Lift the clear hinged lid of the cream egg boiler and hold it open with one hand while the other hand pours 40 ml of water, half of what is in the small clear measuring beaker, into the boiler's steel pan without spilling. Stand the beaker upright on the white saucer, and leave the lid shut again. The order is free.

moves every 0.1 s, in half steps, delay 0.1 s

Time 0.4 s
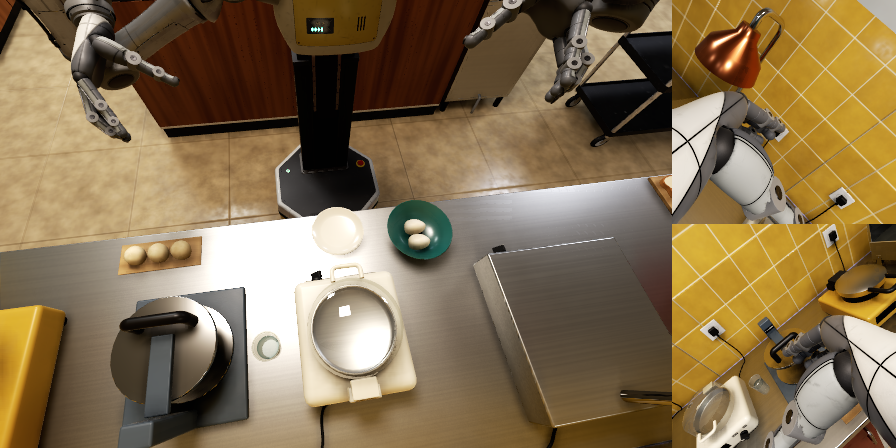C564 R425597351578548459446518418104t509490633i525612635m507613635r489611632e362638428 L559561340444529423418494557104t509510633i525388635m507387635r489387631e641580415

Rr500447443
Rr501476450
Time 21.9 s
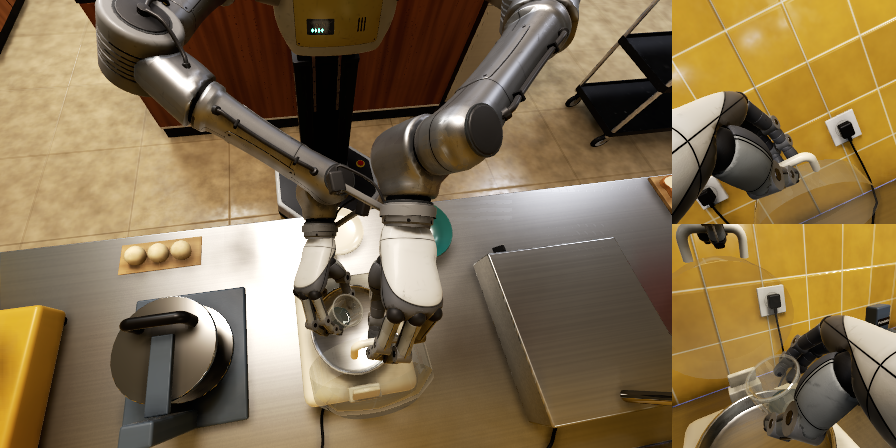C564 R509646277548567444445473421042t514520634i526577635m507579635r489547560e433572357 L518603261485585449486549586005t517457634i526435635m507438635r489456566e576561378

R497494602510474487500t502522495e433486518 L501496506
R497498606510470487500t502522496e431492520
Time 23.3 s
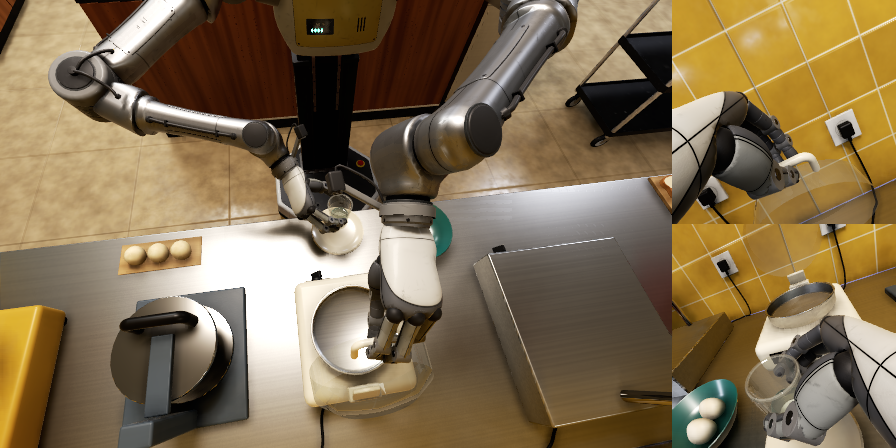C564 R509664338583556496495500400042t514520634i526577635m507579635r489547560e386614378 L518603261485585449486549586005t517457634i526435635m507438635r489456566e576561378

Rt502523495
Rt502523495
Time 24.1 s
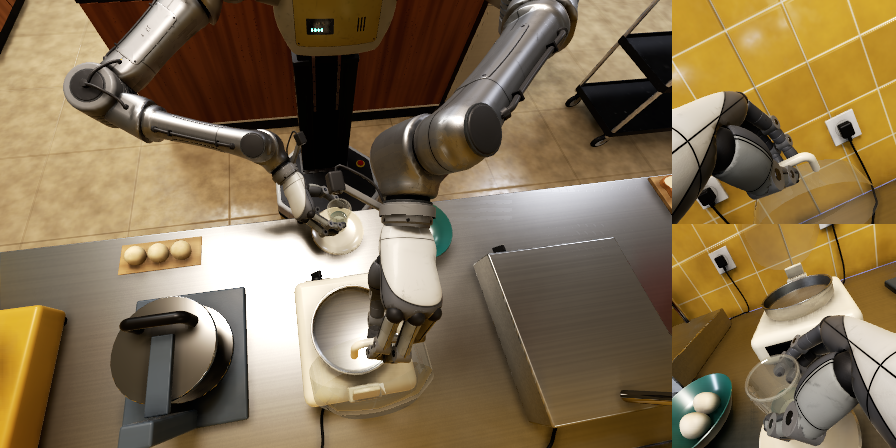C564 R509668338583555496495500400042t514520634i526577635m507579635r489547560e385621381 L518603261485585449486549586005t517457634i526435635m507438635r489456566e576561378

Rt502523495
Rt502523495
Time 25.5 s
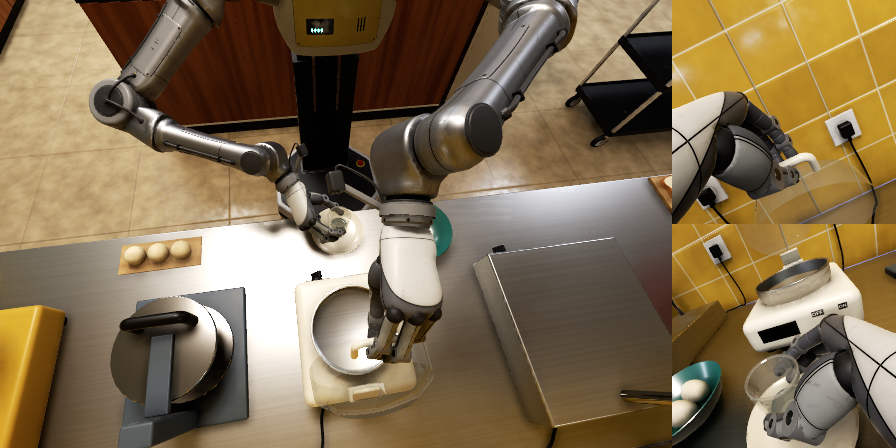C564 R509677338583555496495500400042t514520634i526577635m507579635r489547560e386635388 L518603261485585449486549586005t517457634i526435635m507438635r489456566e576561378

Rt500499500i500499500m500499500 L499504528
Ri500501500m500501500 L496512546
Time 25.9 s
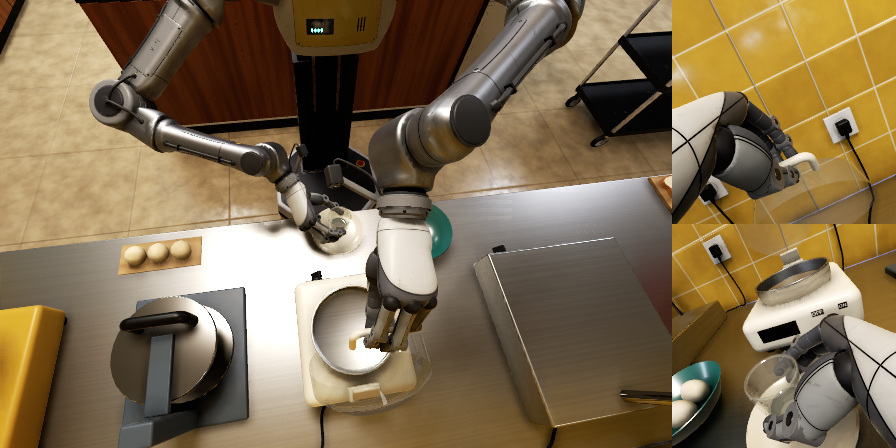C564 R509677338583555496495500400045t513518634i526578636m507580635r489547560e386635388 L517605266485584448486550586005t517457634i526435635m507438636r489456566e579559379

Rt500499500i500501500m500501500 L491540575
Rt499496500i500505500m500505500 L491546575
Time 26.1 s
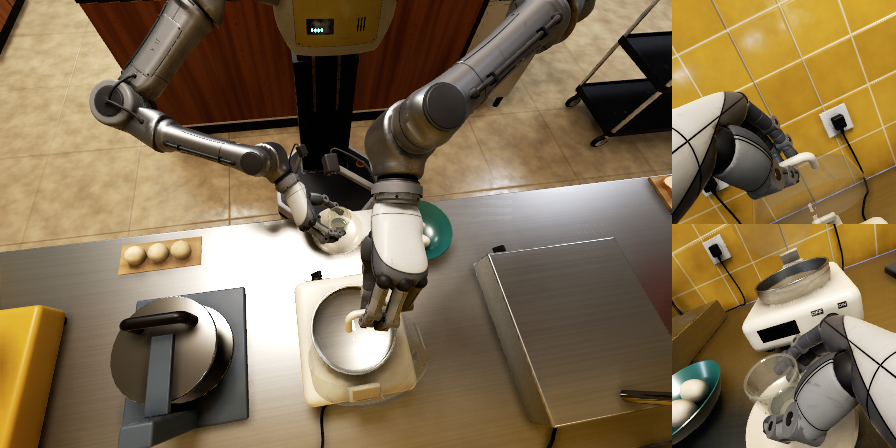C564 R509678338583555496495500400046t513518634i526579636m507580635r489547560e386635388 L516608273485584448486551585005t517457634i526435635m507438635r489456566e582558380

Rt499492500i499511500m500509500r500498505 L491552571500500498500
Rt499491500i499512500m500511500 L492558567498500498500
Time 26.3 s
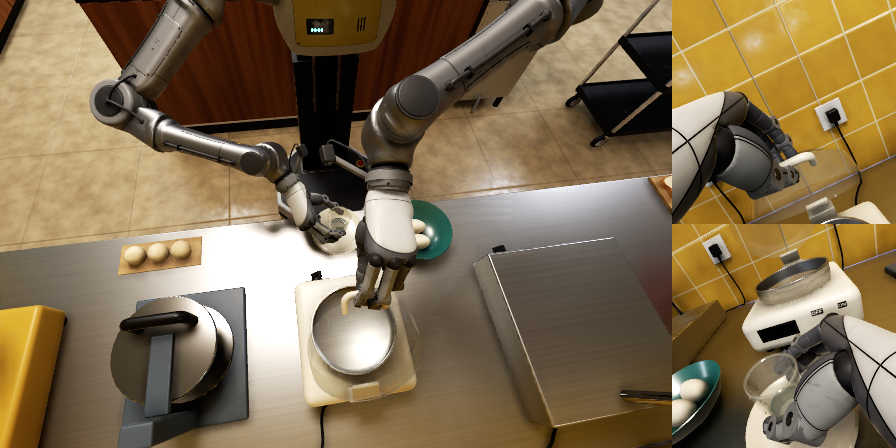C564 R509678338583555496495500400049t513517634i526581636m507582635r489547560e386635388 L515613280485584447486551585005t517457634i526435635m507438635r489456566e585558381

Rt499491500i500511500m500511500r500499506 L492564562
R496492503i500507500r500499506 L493568556
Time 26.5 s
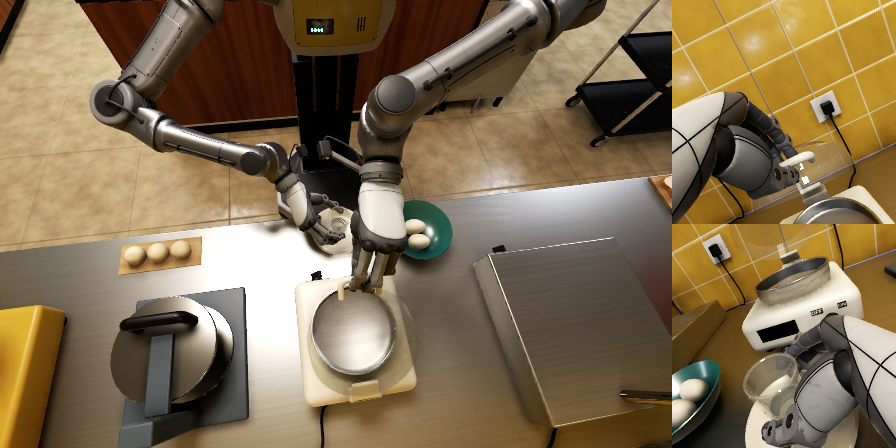C564 R509678338583555496495500400062t512511634i525589636m507589635r489545564e386635388 L514619287486583446486552584005t517457634i526435635m507437635r489456566e587559381

R486480502m500504500r500499505e489498511 L494572552500500500500
R471464503r500499504e475494521 L494574546498500500500
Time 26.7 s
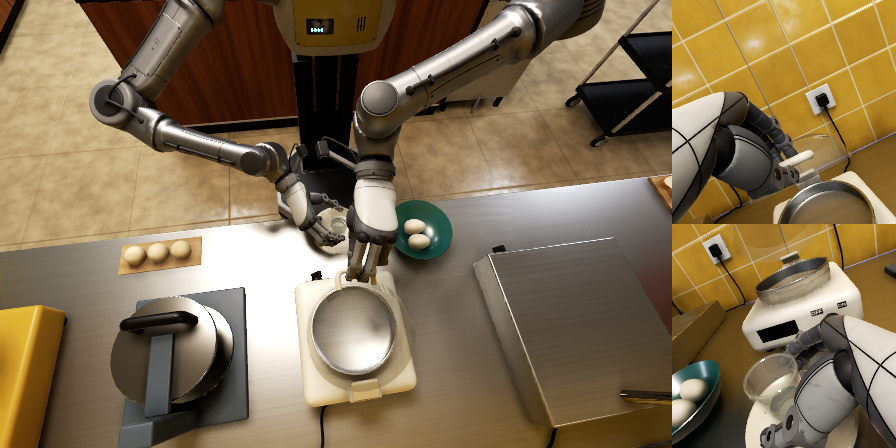C564 R508677338583555496495500400073t511506634i526595636m507595636r489545567e385635388 L513627293486583446486552584004t517457634i526435635m507438635r489456566e587563380

R457452505r500499502e462484530 L495576540
R441444503e451470534 L496572534498500498500
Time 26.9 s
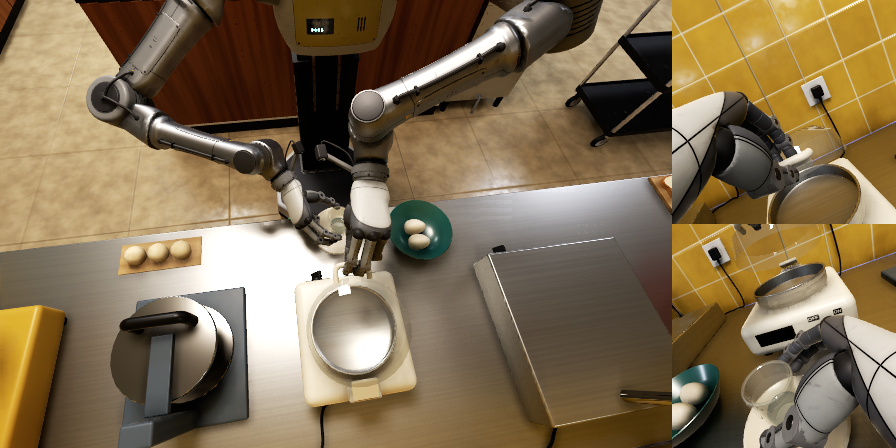C564 R506674338583556495495500400075t511505634i525596636m507596636r489544570e382634391 L512635297486583445486553584004t517456634i526435635m507438635r489456566e587567379

R426442499 L499566526
R416444496 L500558520498500500500
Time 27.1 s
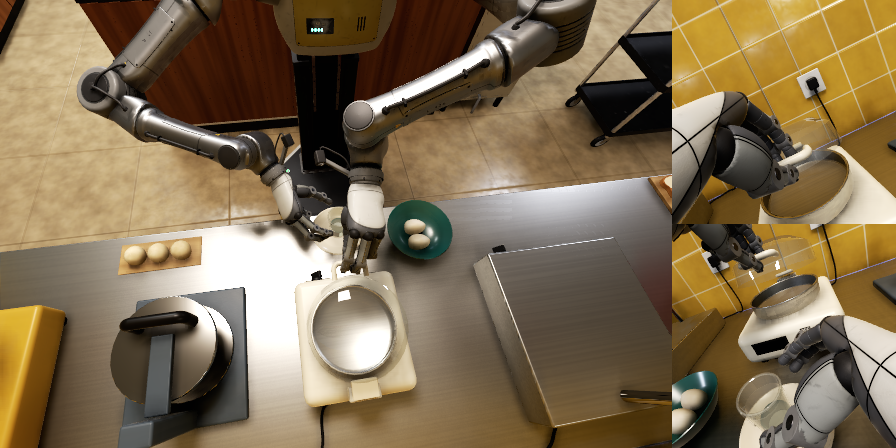C564 R499669338583556495495500400075t511505634i525596636m507596636r489543571e377631394 L512643300486582445487554583003t518456634i526434635m507438635r489456566e587572377

R410448495 L500550514
R410452493 L501538510
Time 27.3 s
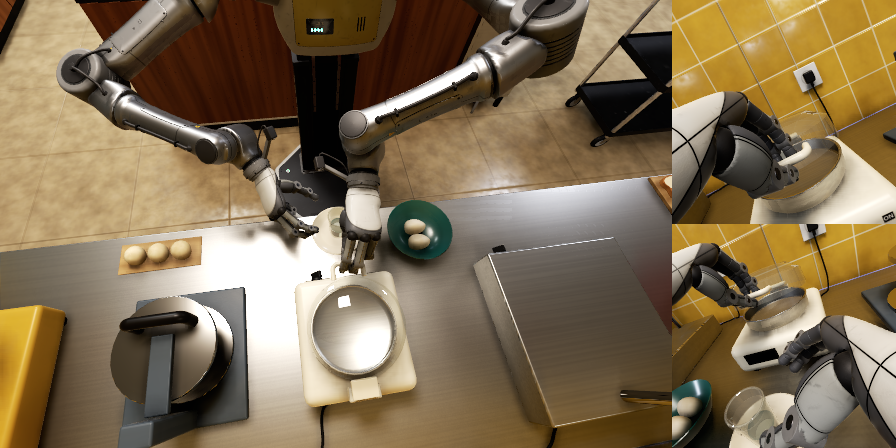C564 R490663338583556495495500400075t511505634i525596636m507596636r489543571e370623398 L511649302486582444487554583003t518456634i526434635m507438635r489456566e586576376

R410454493 L501526506
R412458493 L501516504i499502500m499503499
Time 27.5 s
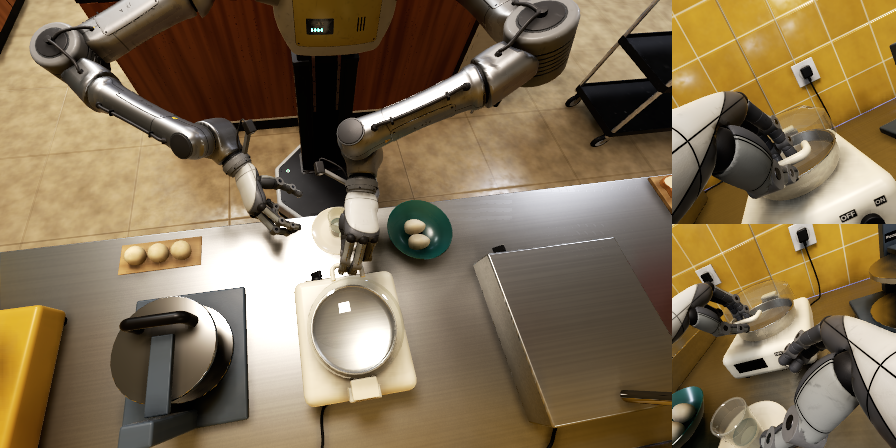C564 R481658337583556495495500400075t511505634i525596636m507596636r489543571e364612402 L511654303486582444487554583003t518455634i526434635m507438635r489456566e585580376

R420462494
R432468494
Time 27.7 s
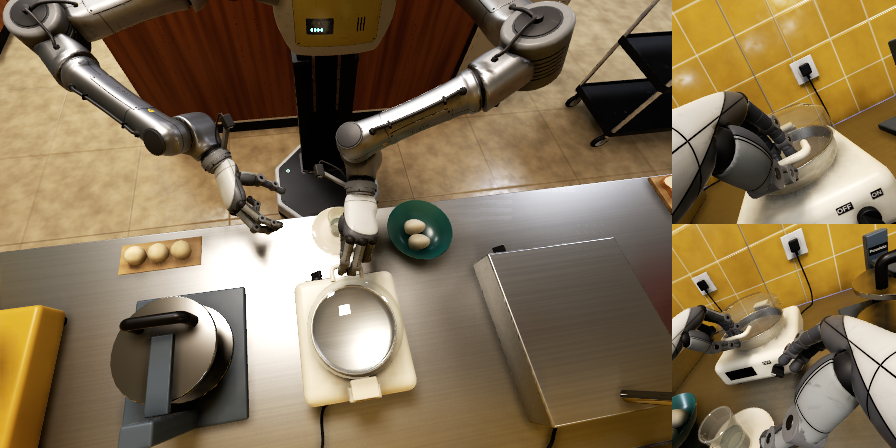C564 R471654336583556495495500400075t511505634i525596636m507596636r489543571e360601406 L511656303486582444487554583003t518455634i526434635m507438635r489456566e585581376

R444472495
R460480497
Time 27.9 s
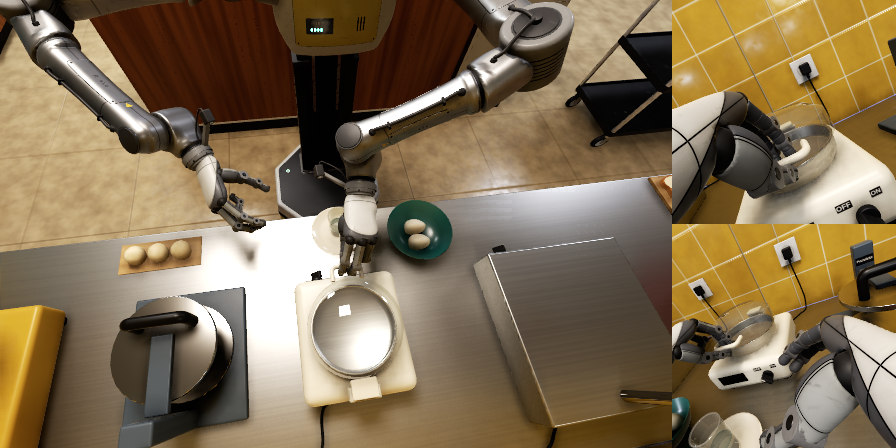C564 R463650335583555495495500400075t511505634i525596636m507596636r489543571e359590409 L511656303486582444487554583002t518455634i525434635m506439635r489456566e585582376

R484490502
hold
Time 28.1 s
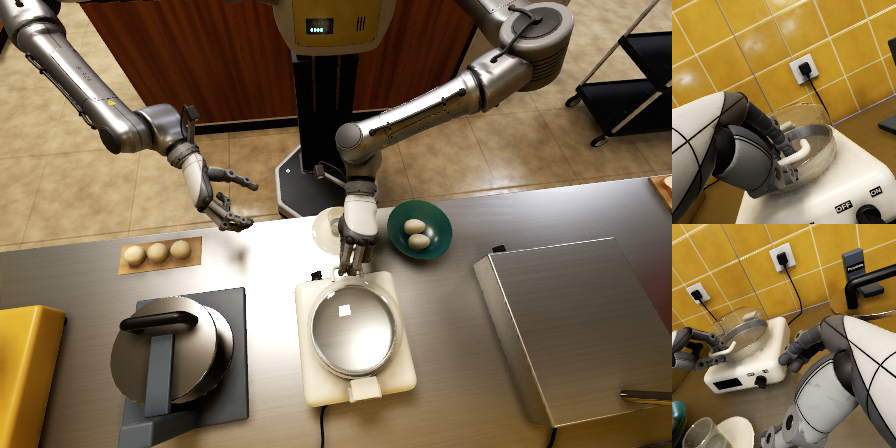C564 R458648334583555495495500400075t511505634i525596636m507596636r489543571e359582410 L511656303486582444487554583002t518455634i525434635m506439635r489456566e585582376

hold
R503500504
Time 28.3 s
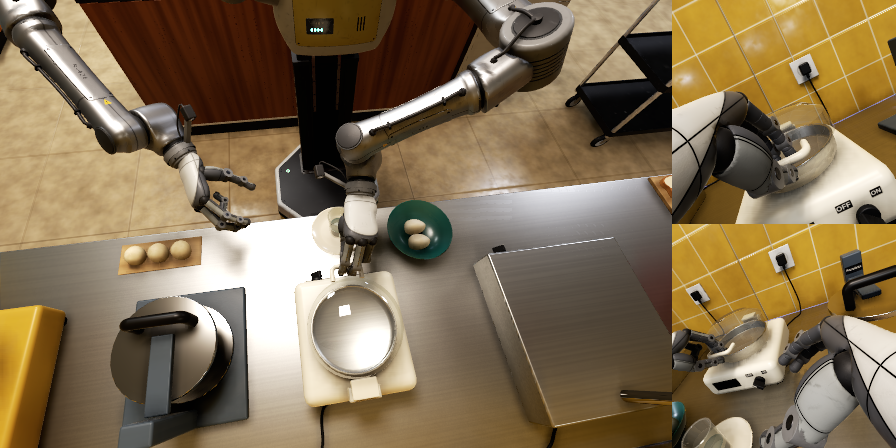C564 R458648334583555495495500400075t511505634i525596636m507596636r489543571e359581410 L511656303486582444487554583002t518455634i525434635m506439635r489456566e585582376

hold
hold
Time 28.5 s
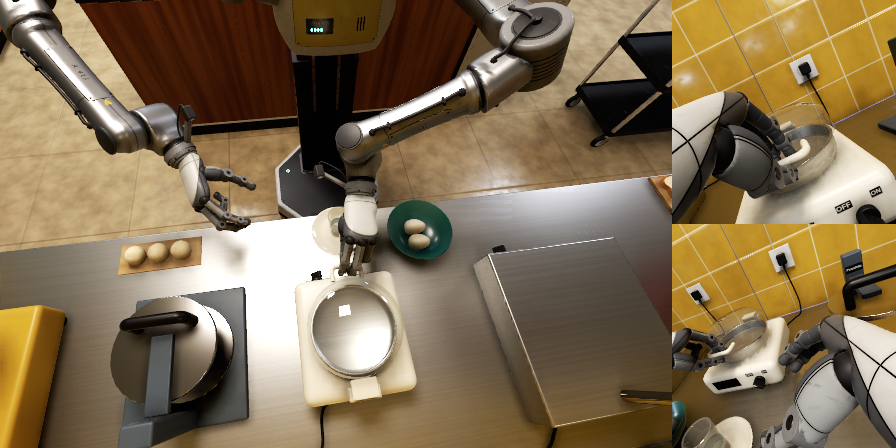C564 R458648334583555496495500400075t511505634i525596636m507596636r489543571e359580410 L511656303486582444487554583002t518455634i525434635m506439635r489456566e585582376

L501498504t500498499
Lt500498499
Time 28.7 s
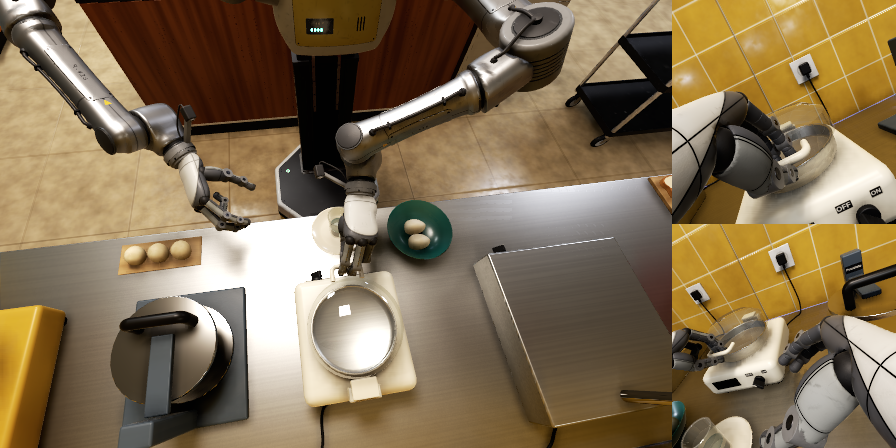C564 R458648334583555496495500400075t511505634i525596636m507596636r489543571e359580410 L511656303486582444487554583002t518455634i525434635m506439635r489456566e585582376

L501500504m500501499
L502500502t500499500i500501500m500501500
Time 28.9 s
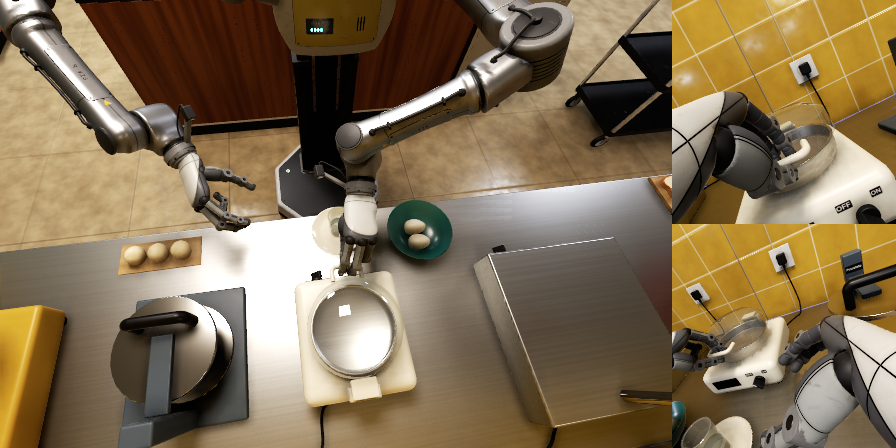C564 R458648334583555496495500400075t511505634i525596636m507596636r489543571e359580410 L511656303486582444487554583002t518455633i525434635m506439635r489456566e585582376

Lt500501500i500499500m500499500
hold
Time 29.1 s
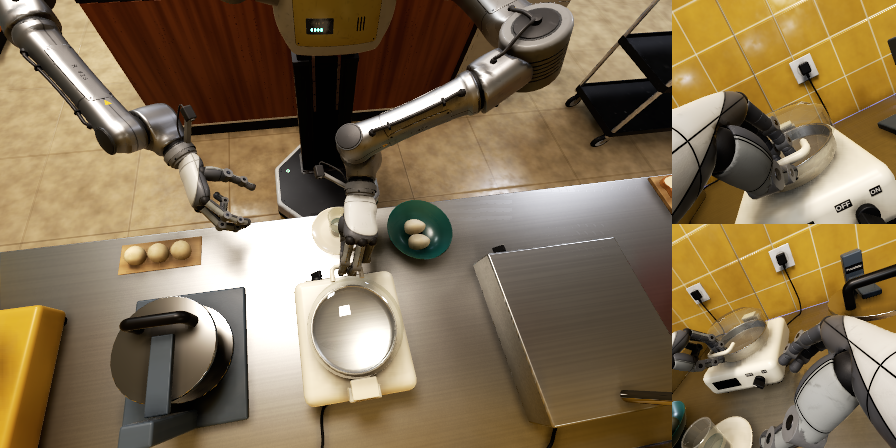C564 R458648334583555496495500400075t511505634i525596636m507596636r489543571e359580410 L511656303486582444487554583002t518455633i525434636m506439635r489456566e585582376

L502496502t500502500i500498500m500498500
Lt500502500
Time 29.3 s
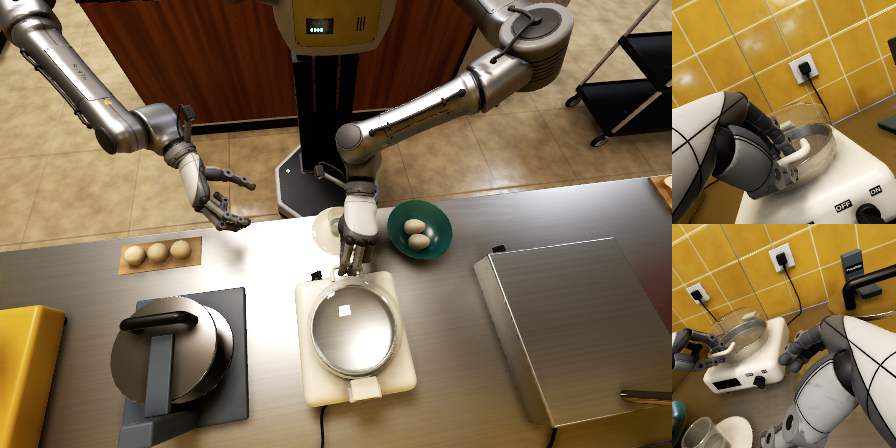C564 R458648334583555496495500400075t511505634i525596636m507596636r489543571e359580410 L511656303486582444487554583003t518455633i525434636m506439635r489456566e585582376

Lt499504500i500497500m500497500
L501496504t498510501i500494500m500493500r500501502
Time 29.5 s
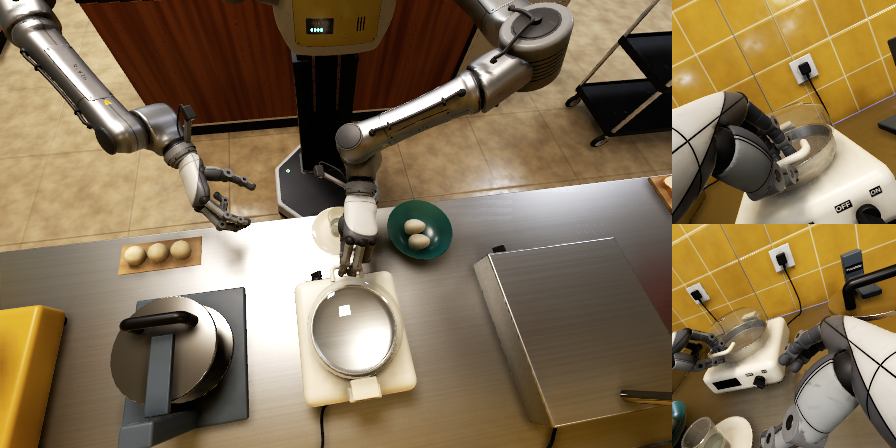C564 R458648334583555496495500400075t511505634i525596636m507596636r489543571e359580410 L511656303486582444487554583005t517457633i525433636m506437635r489456566e585582376

L503494506t498511501r500501504
L505486511i500497500r500501504
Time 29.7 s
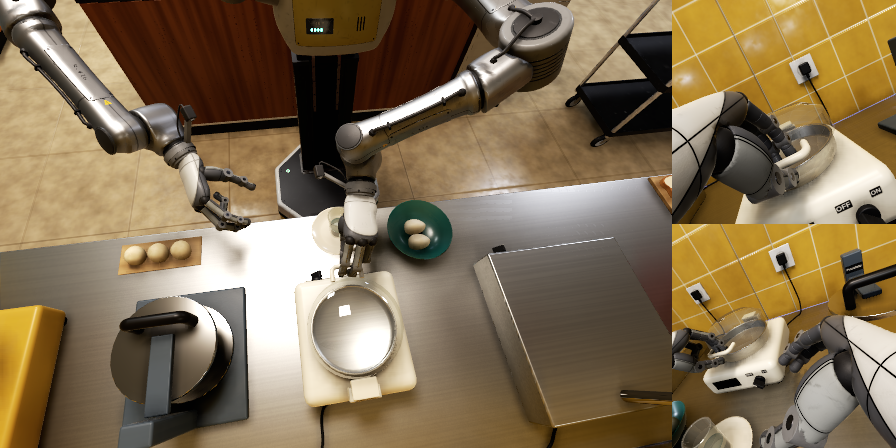C564 R458648334583555496495500400075t511505634i525596636m507596636r489543571e359580410 L511656303486582444487554583011t517460634i525430636m506435635r489456566e585582376

L506476515i500501500m500498500r500500503
L508462519r500500502
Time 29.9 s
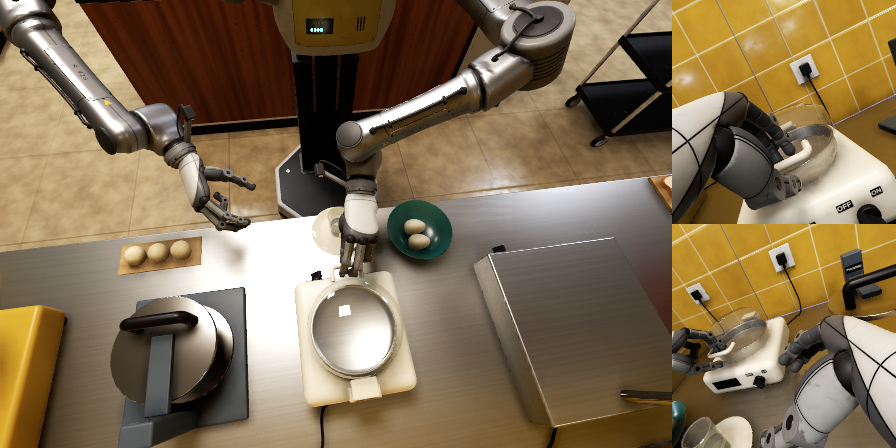C564 R458648334583555496495500400075t511505634i525596636m507596636r489543571e359580410 L511655304486582444487554583022t516467634i525427636m506431635r489457569e586581376

L511448524t500501500i500502500
L518436530i500502500
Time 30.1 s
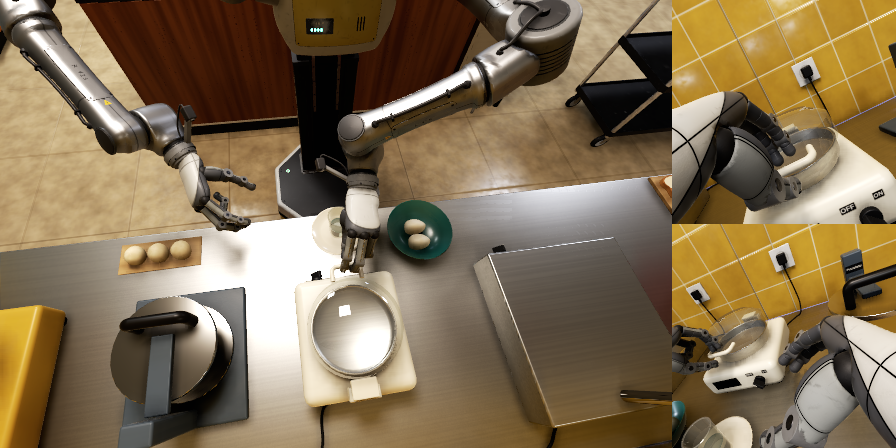C564 R458648334583555496495500400075t511505634i525596636m507596636r489543571e359580410 L512652306486582444487554583023t515468634i525428636m506430635r489457570e587578376

L526432535
L532432538e533442524
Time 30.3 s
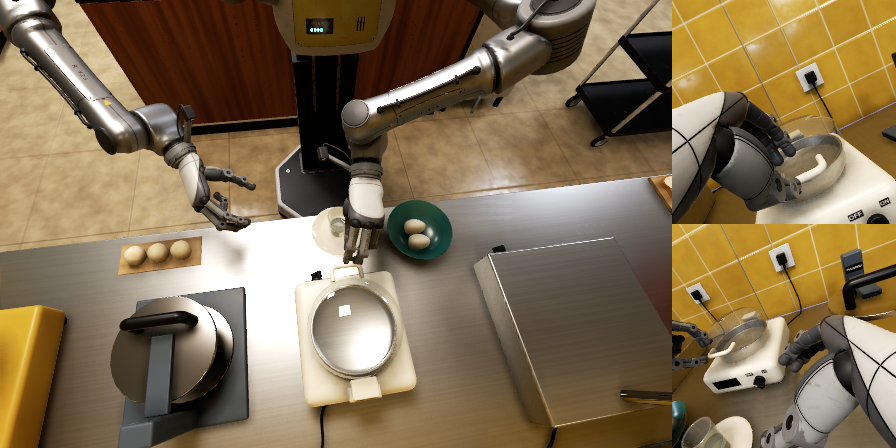C564 R458648334583555496495500400075t511505634i525596636m507596636r489543571e359580410 L514645308486582444487554583023t515469634i525429636m506430635r489457571e590573378

L536436539
L534444534
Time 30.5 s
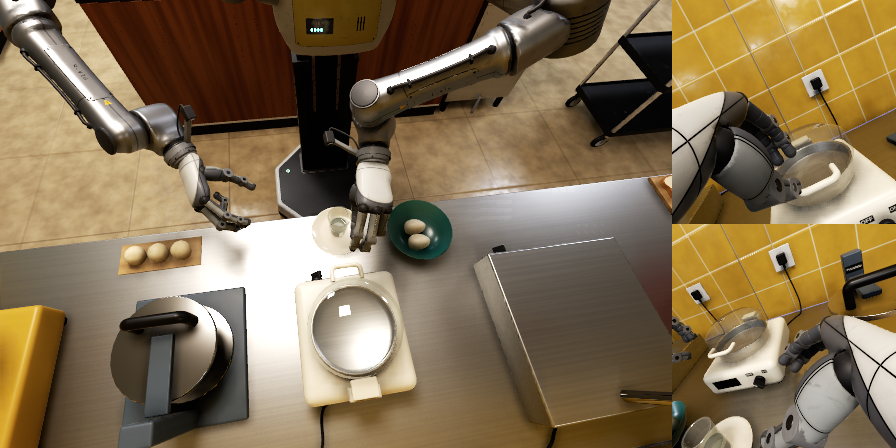C564 R458648334583555496495500400075t511505634i525596636m507596636r489543571e359580410 L517638312486582444487555583022t515469634i525430636m506430635r489457571e594567381

L531452530
L525460525
